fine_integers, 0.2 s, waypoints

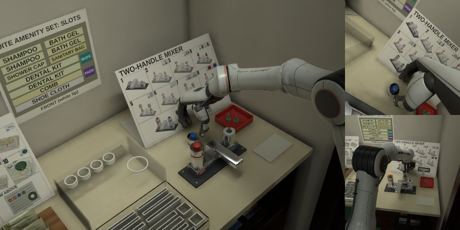R 738 -75 69, -1 0 -100, 100 2 -1, 58, tips 21 27 176, 34 106 178, 9 106 178, -14 57 94, -31 56 85. Base. Camera -11 595 964, 61 -47 -64, -64 -76 -6
73801,-7460,6861,-21981,-22346,91,5756,2147,2686,17647,3373,10588,17822,895,10557,17818,-1441,5737,9383,-3067,5552,8457,0,0,0

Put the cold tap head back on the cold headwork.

73534,-6893,2829,-21965,-22330,131,5743,2156,2693,17648,3370,10588,17820,897,10548,17817,-1451,5745,9374,-3036,5547,8474,1,2,0
